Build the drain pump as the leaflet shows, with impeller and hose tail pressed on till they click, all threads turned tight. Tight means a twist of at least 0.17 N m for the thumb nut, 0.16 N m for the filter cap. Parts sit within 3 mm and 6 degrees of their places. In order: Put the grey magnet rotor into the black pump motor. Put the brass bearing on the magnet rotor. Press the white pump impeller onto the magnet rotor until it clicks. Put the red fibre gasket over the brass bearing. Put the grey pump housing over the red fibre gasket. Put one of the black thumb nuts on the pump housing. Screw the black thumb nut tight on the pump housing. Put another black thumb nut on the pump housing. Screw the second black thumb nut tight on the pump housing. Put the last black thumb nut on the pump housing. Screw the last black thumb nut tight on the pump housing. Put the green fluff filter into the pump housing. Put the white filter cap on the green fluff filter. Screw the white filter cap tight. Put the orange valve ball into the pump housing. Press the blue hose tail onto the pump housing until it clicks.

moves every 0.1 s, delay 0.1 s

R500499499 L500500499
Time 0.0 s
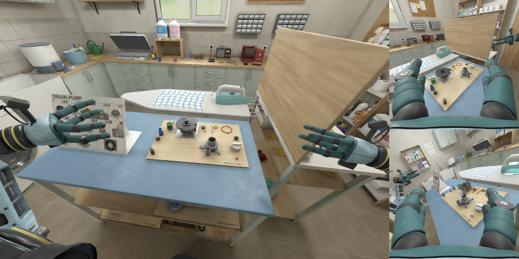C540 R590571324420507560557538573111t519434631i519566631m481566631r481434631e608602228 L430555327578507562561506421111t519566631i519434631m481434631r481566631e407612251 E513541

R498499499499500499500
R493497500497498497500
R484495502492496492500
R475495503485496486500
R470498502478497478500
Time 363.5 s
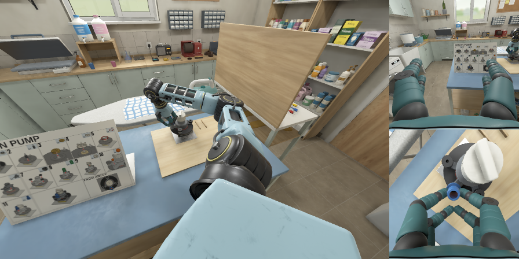C541 R465611389511596524592500460014t519484630i519514630m481507628r481492628e532567353 L390555181456507589590506544111t519566631i519434631m481434631r481566631e459612143 E435542

Rt499512496i500481492m500490495r500510495
Rm500490495r500510495
hold
hold
R500507501
R500502500
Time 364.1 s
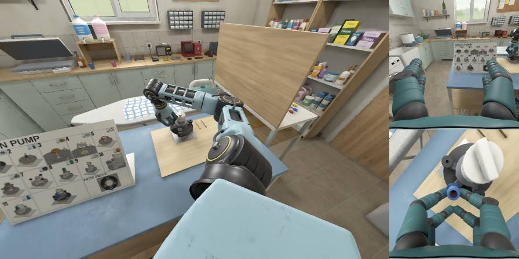C541 R465611389511596525592500460013t519484630i519514630m481505628r481493628e531567353 L390555181456507589590506544111t519566631i519434631m481434631r481566631e459612143 E435542

R500497500
R500494500
R501493500
Rt500510496i500482492m500492496r500508496
Rt500508497i500484493m500494497r500506497
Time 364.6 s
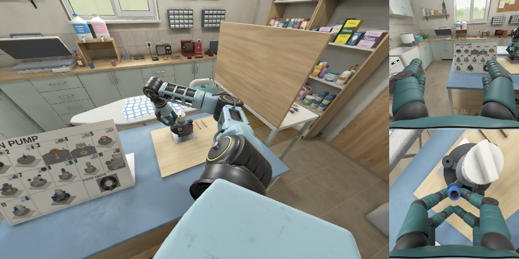C541 R466610388511597523592499460013t518486630i519515631m481505628r481493628e532567351 L391555180456507589590506544111t519566631i519434631m481434631r481566631e460611142 E435542

Rt500507498i500486495m500497499r500504499
Rt500506498i500487495m500498499r500502499
R500497498t500506498i500489496m500499499r500501499
Rt500505499i500490497m500501500r500499500
Rt500504499i500492497m500502501r500498501
Rt500502499i500496498m500501500r500499500
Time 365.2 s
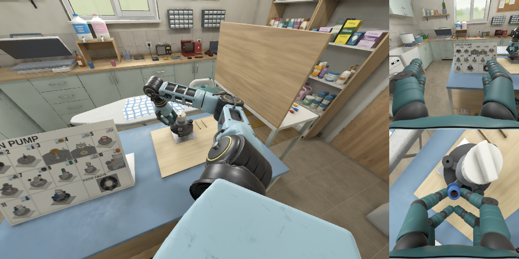C541 R466609388511597523592499460014t518485631i519515631m481507628r481492628e532566351 L391555180456507589590506544111t519566631i519434631m481434631r481566631e460612142 E435542

Rt500500499i500500499m500499500r500501500
Rt500498500i500502500m500501500r500499500
Rt500496500i500504500m500503500r500497500
Rt500494500i500507500m500510501r500491501
Ri500505500m500512502r500490502
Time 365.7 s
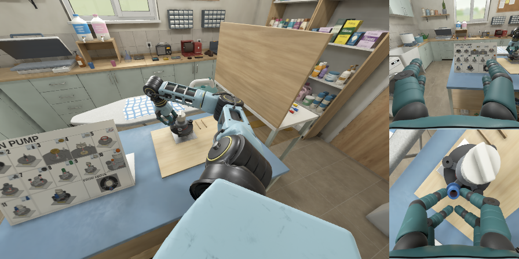C541 R466609388511597523592499460020t518481631i519518631m481509629r481490629e532566352 L391555180456507589590506544111t519566631i519434631m481434631r481566631e460612142 E435542

Rt500498500m500511502r500491502
Rr500493502
Rm500504501
hold
hold
R501487499t500489500i500511500m500512500r500488500
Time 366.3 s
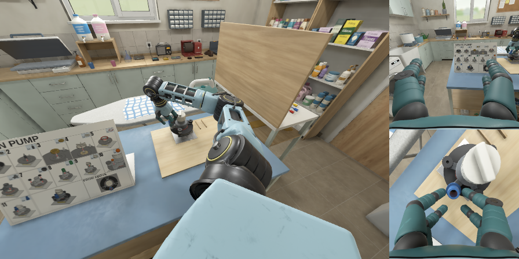C541 R466609388511597523592499460027t518478631i519522631m481521631r481479631e532566352 L391555180456507589590506544111t519566631i519434631m481434631r481566631e460612142 E435542

R502473500500499500500
R508458502501494500500i500510500
R519451505502487499500
R538456512503482499500m500502500
R555465518503480499500
